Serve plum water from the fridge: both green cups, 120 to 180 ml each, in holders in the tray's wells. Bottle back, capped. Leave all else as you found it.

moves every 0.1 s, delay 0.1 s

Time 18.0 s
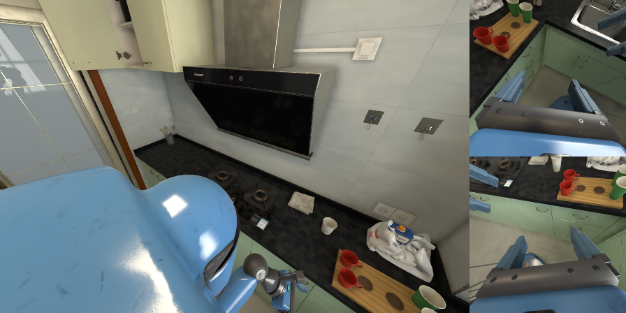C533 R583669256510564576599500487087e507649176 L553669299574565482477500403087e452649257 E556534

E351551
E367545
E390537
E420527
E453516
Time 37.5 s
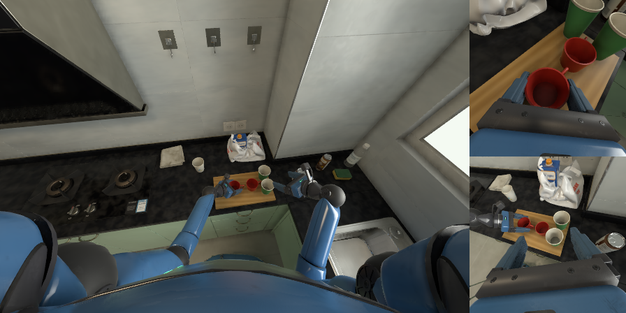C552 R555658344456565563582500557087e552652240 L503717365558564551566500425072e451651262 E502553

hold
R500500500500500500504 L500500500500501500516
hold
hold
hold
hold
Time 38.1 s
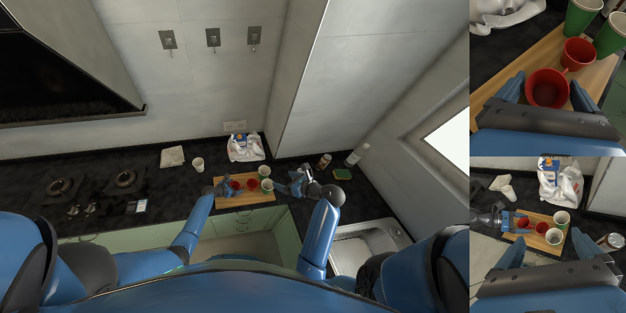C552 R555658344456565563582500557091e552652240 L503717365558564550566500424088e451651262 E502553

hold
R499506503 L498494499
R496516508 L495484497
R494527513500501500500 L492473494
R493535516 L490465492500499500500
R492539518 L483463491
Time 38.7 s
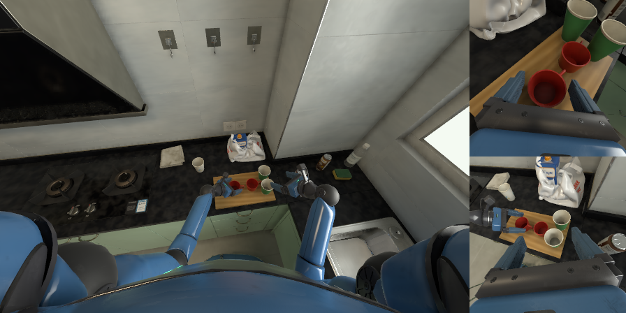C552 R554665348457565563582500557091e552652239 L501710363558564550566500425088e449652258 E502553

R491540519499501499500 L473465491500498500500
R492536517 L466468491500497500500
R494528514500501500500 L462470491500496500500
R497518509 L461471490500496500500
L461471490500496500500
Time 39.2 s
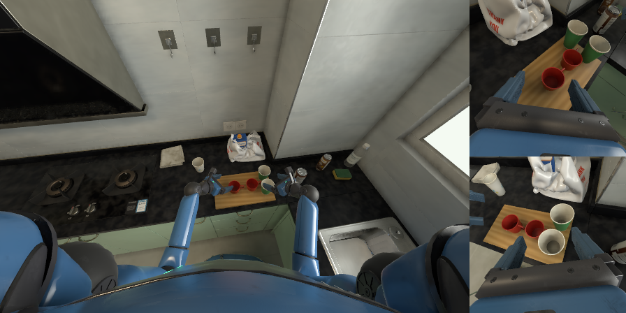C552 R549686357458565563583500556091e554652243 L486691358555564553569500428088e447652247 E502553

R500500500 L460470490500496500500
L460470490500496500500
R500500500 L460471491500496500500
L460471491500497500500
L460471491500497500500
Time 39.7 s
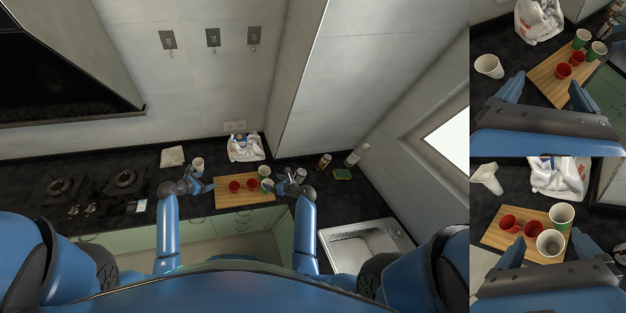C552 R549687358458565563583500556091e554652244 L464674352551564557575500434088e449652242 E502553

L460471492500496500500
L464474492499496500500
L471479493499497501500
L481486496
hold
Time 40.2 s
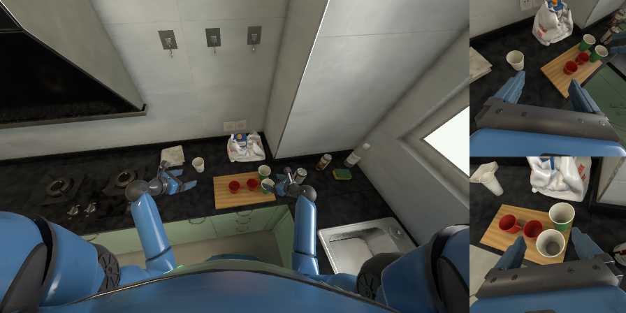C552 R549687358458565563583500556091e554652244 L444660347547564560579500439088e449652245 E502553

hold
hold
L500499500
R499505501
R497513503
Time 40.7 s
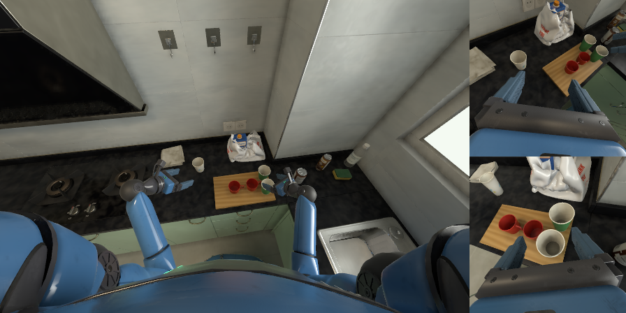C552 R549687358458565563583500556091e554652243 L442658347547565560579500439088e449652246 E502553

R496521504
R496527506
R496528507
R496526506
R496520504 L500500500
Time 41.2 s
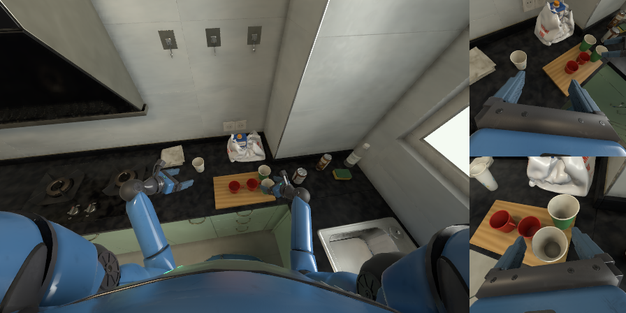C552 R547699361458565563583500556091e555652246 L442658347547565560579500439088e449652247 E502553

R498514503500501499500
R499507501
R499502500500500500500
hold
hold
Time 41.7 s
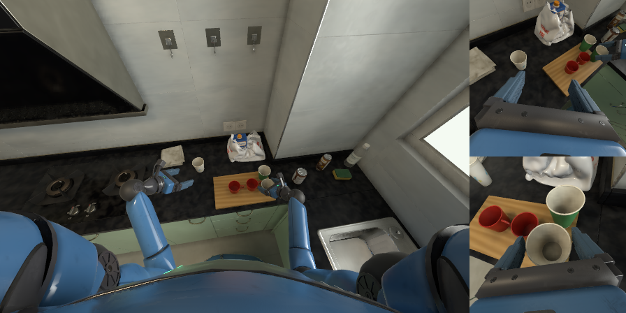C552 R546706362459566563583500555091e555652248 L442658347547565560579500439088e449652247 E502553

R501500500500500500474
hold
hold
hold
hold
hold
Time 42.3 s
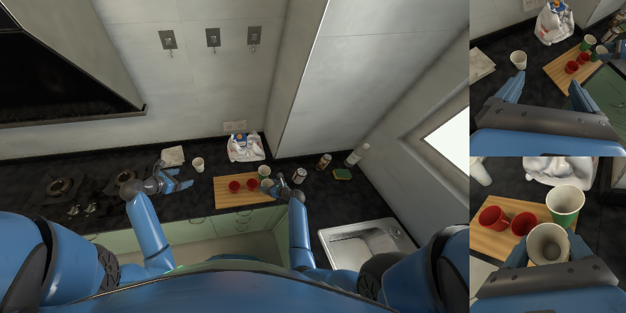C552 R546706362458566563583500555069e555652248 L442658347547565560579500439088e449652247 E502553

R500498500
R500488500
R500476500
R497466500
R492463500500498500500
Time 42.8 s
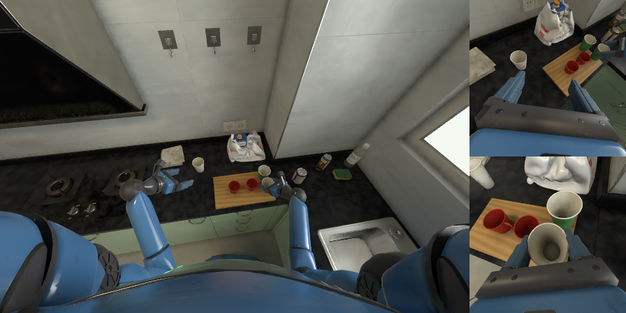C552 R546701362458565563583500555065e555652247 L442658347547565560579500439088e449652246 E502553

R477472501500496500500
R463484502500494500500
R454493502500492500500
R452498502500492501500
R452500502500492501500
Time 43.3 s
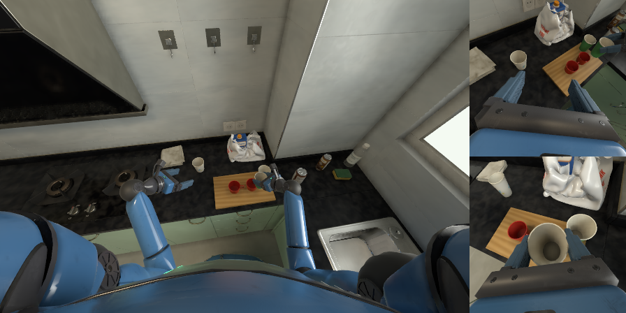C552 R531688363454566559578499562065e555652248 L442658347547565560579500439088e449652247 E502553

R453499502500492500500
R452499502500492500500
R454501502500492501500
R462510501500493501500
R473519501500495500500
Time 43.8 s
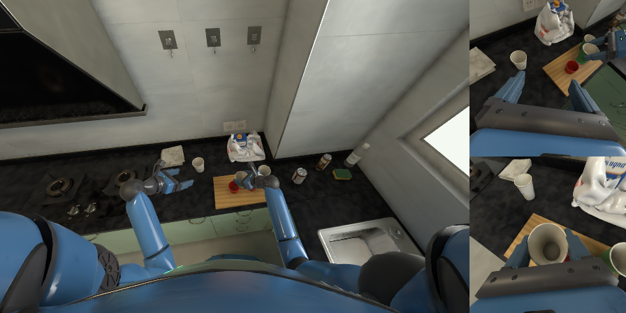C552 R505688364445566552568500573065e553652256 L442658347547565560579500439088e449652247 E502553

R486527500
R496531500
R501527499
R501520499
R501514500
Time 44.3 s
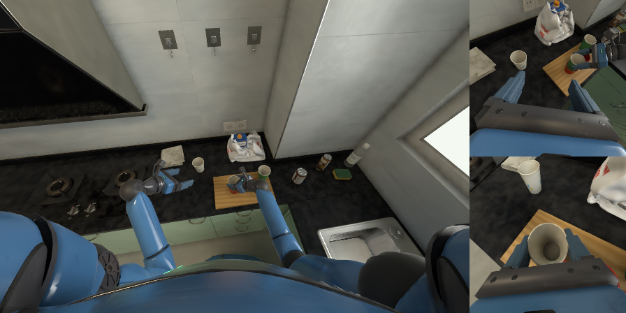C552 R497702364443566549565500576065e552651259 L442658347547565560579500439088e449652246 E502553

R500509500
R500504500
hold
hold
R501500500500499500526
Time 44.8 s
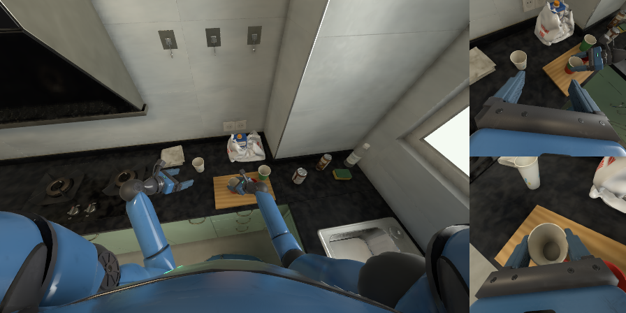C552 R497707364443566549565500576065e552651260 L442658347547565560579500439088e449652247 E502553

hold
R500499500
hold
hold
hold
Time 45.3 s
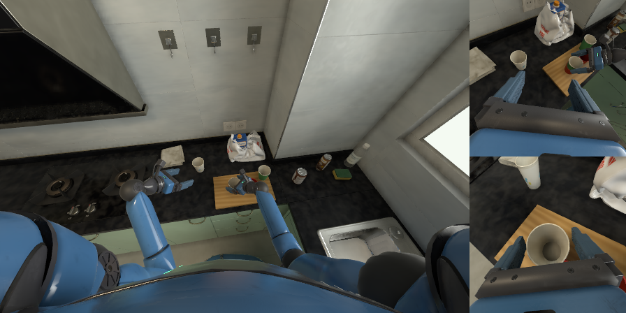C552 R497707364442566549564500577091e552651260 L442658347547565560579500439088e449652247 E502553

R500498499
R503490498
R506479496
R509470494500501500500
R514467495
R526474504501503501500
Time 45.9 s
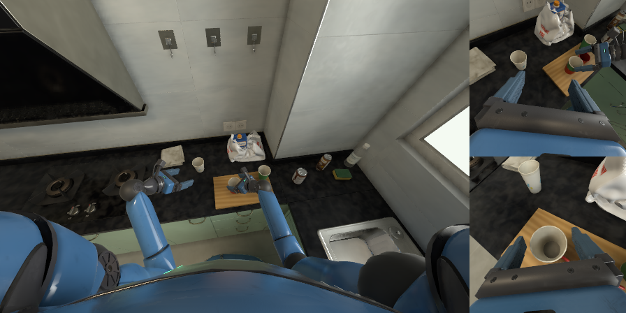C552 R500698362443566549565500576091e553652256 L442658347547565560579500439088e449652246 E502553

R537484513501506501500
R543491519501507501500
R545495521501507501500
R545497521501508501500
R544495521502508501500
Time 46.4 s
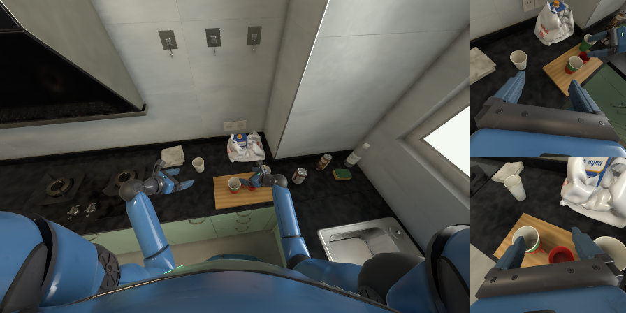C552 R517690368446564555571500570091e555652257 L442658347547564560579500439088e449652247 E502553

R545495520502508500500
R544496519501508500500
R536496516501506501500
R527498512500505501500
R514498507500503500500
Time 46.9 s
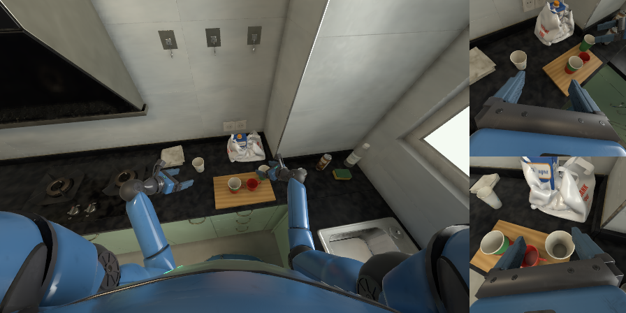C552 R543687380454561564581500559091e558651264 L442658347547565560579500439088e449652247 E502553

R504499501
hold
hold
hold
hold
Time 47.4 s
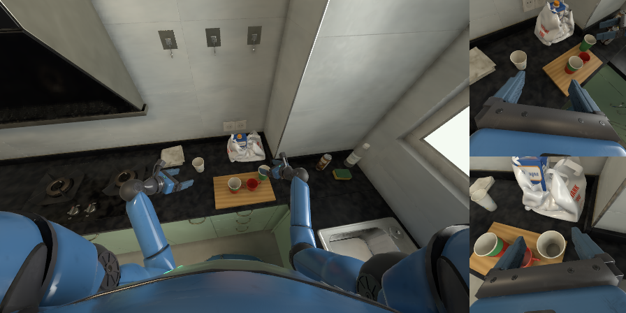C552 R547687382455561565583500556091e559650265 L442658347547565560579500439088e449652247 E502553

R498509503
R496519505
R495525507500501499500
R495528507
R496527506
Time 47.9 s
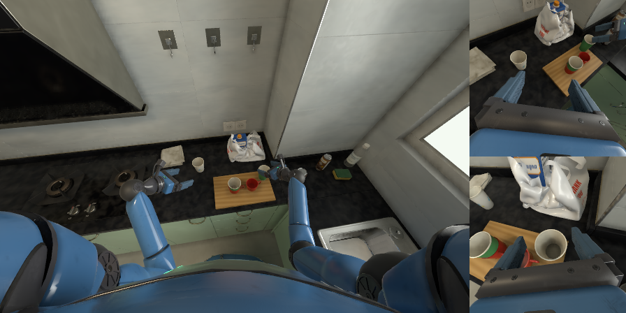C552 R545694384456562565583500556091e558650267 L442658347547565560579500439088e449652247 E502553

R496524505
R497517504
R499511502
R500505501
hold
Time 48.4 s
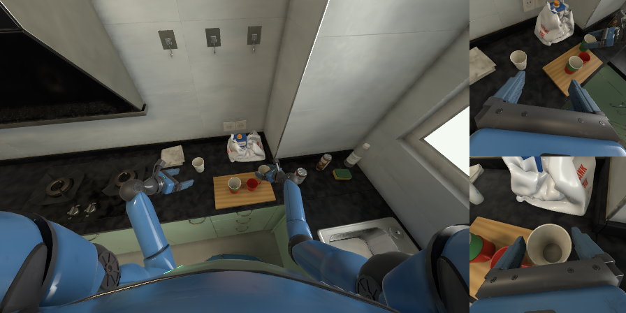C552 R543706386456562566583499556091e558649271 L442658347547565560579500439088e449652246 E502553

hold
hold
R500500500500500500474
hold
R500499500
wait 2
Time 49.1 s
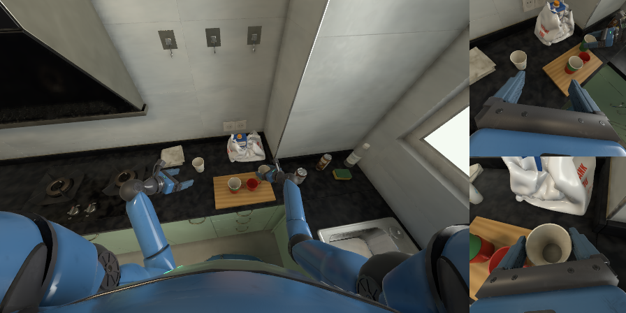C552 R543706387456562566583499556076e558649271 L442658347547565560579500439088e449652246 E502553

hold
R500494500
R500483500500500501497
R499471499
R498463497
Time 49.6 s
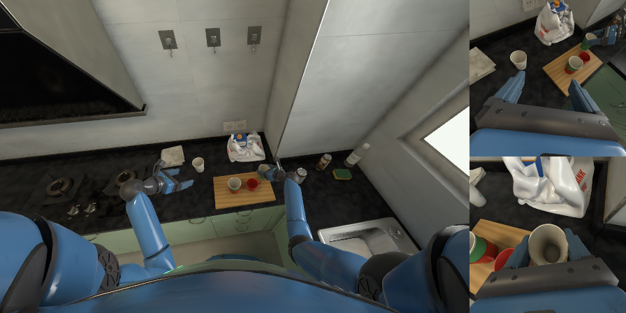C552 R543701386456561566583500556064e558649270 L442658347547565560579500439088e449652246 E502553

R491466491499499500500
R489482490
R494495495500499500500
hold
hold
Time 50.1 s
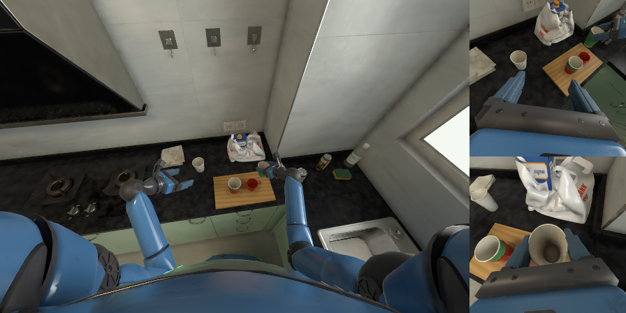C552 R540690383455562565582500557064e557650266 L442658347547564560579500439088e449652247 E502553

hold
hold
hold
R498499498
R490498491500499500500
R481498483500498500500
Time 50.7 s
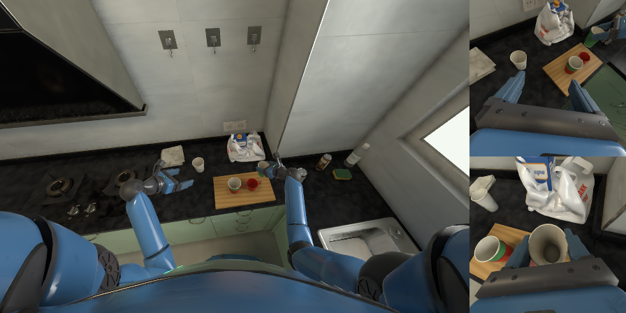C552 R540690383455562565582500557064e557650266 L442658347547565560579500439088e449652247 E502553

R473498475500498500500
R470498472500498500500
R475508477500497500500
R483520484
R491528492
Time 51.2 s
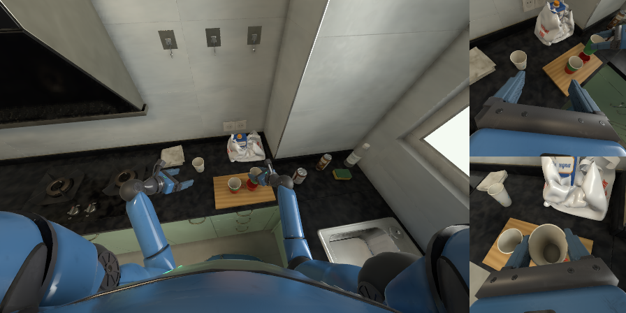C552 R527690371453562563580500560064e555652255 L442658347547565560579500439088e449652247 E502553

R498530498
R500526501
R500519500
R500512499
R500508499
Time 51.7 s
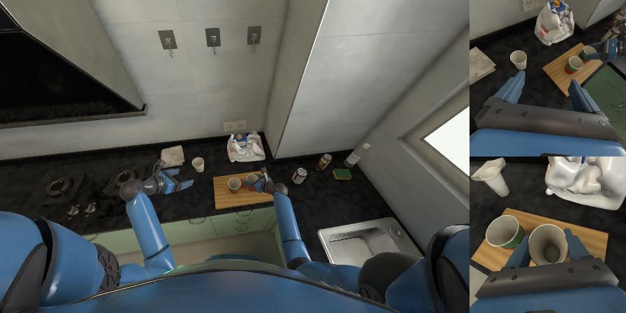C552 R524704369452562562580500561064e555652254 L442658347547565560579500439088e449652246 E502553

R500504500
hold
hold
hold
R500500500501500500526 L500500500500500500506
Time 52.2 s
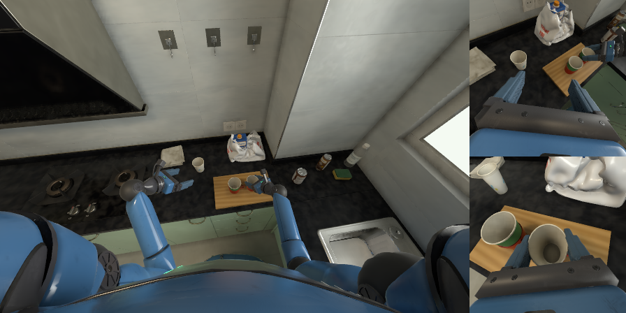C552 R524707369452562562580500561064e555652255 L442658347547565560579500439088e449652247 E502553

hold
R500500499
hold
hold
hold
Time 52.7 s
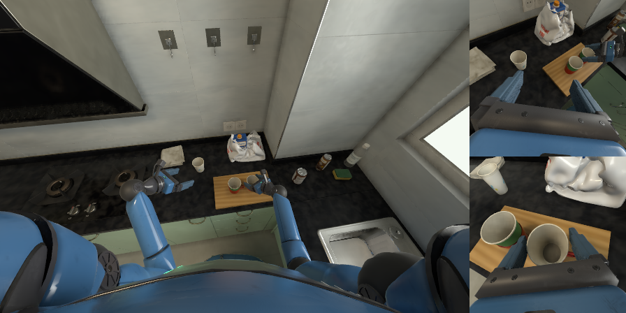C552 R525707369452561563580500561089e555652255 L442658347547565560579500439094e449652247 E502553

R501495499 L499501500501502503500
R502487497 L498503499504507509500
R504479494 L496506498507511516500
R505473492 L495508498509514520500
R503472492503494494500 L494508498509515522500
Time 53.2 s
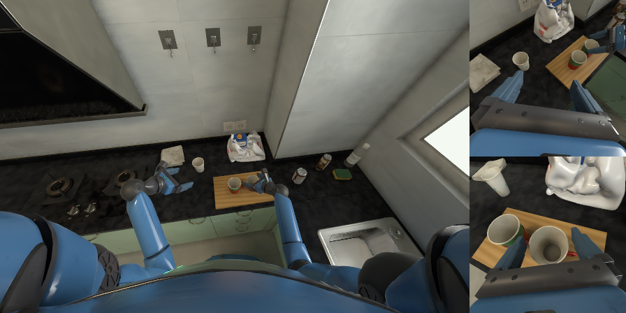C552 R525701368452561563580500561090e555652252 L441660346544567560572514432094e449652246 E502553

R497476491508485483500 L494508498509516522500
R491483492513477473500 L494508498508517522500
R487490494517470465500 L493508498508517522500
R486494494519466462500 L493507498507517523500
R486494494519465461500 L493506498506517523500
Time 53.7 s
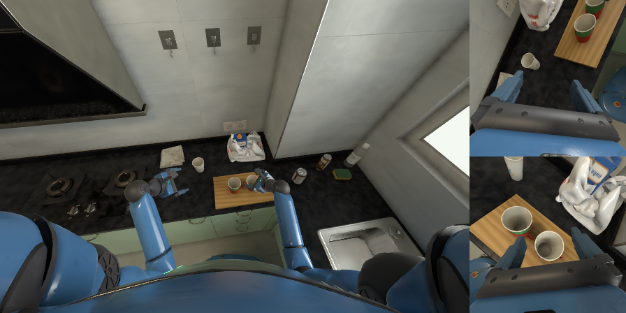C552 R523690363457568560548461578090e555652249 L437665346532573560534550420094e450652244 E502553

R487492495518465461500 L493506498506518522500
R489490496517465461500 L493506497506518522500
R490488496517465461500 L493506497505518522500
R490486496517465461500 L492505498504518522500
R490485496516466460500 L492504497503518522500
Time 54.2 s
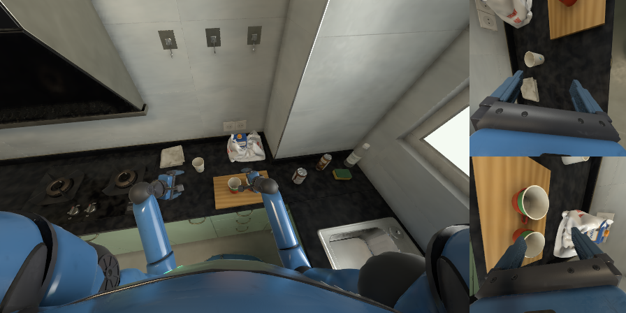C552 R516686361471574561452434558090e555652249 L434668344520578559481562424094e451652241 E502553

R491483496516466459500 L492504497503519522500
R491480496515467459500 L492504497502519522500
R492477496514468459500 L493503496501519522500
R493475496513468458500 L493503496501519522500
R492473496513469457500 L492503497501519522500
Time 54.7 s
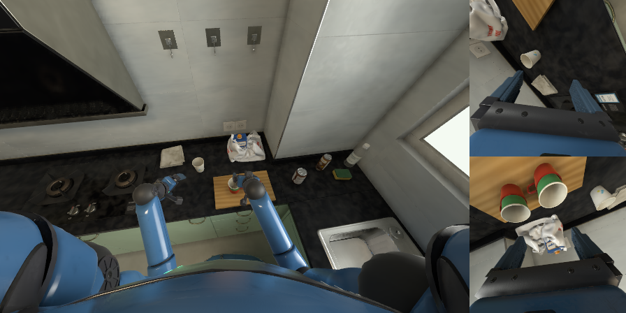C552 R511675358487571569401490493090e554652248 L429671343507581558432546443094e451651239 E502553

R492471495513471456500 L492502497500520522500
R493469494512473456500 L492501497499520522500
R494471494510477460500 L492501497498519522500
R495475494508482467500 L492501496498519522500
R497484496506488479500 L492500496497520521500
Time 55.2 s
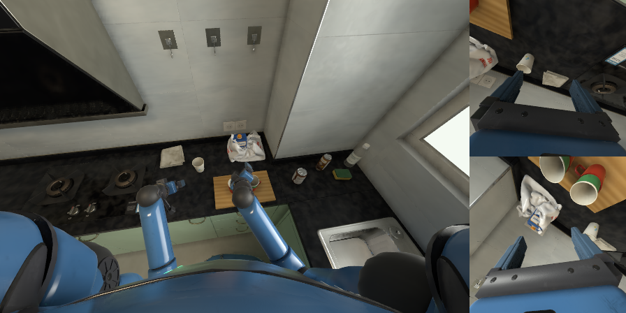C552 R507659355501558582442567453090e554652248 L425672341494582557404510475094e452651236 E502553

R499494499503495491500 L492499496497520521500
R500499500 L493499497496519522500
L493499497495519522500
L492499497495519521500
L492498496495519521500
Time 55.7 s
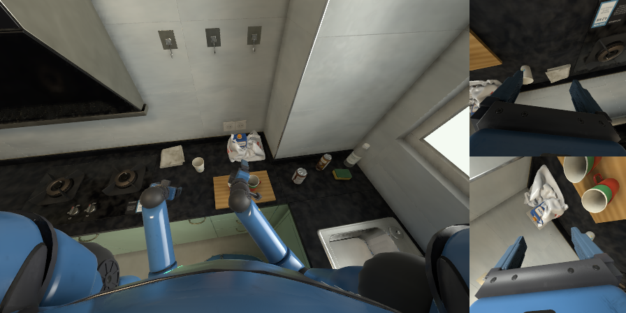C552 R506655354503553585462579452090e554652248 L420672339481581556406469513094e452651234 E502553

L493497496494519521500
L493497496493519521500
L492497496493519521500
L492497497492519521500
L493496497491519521500
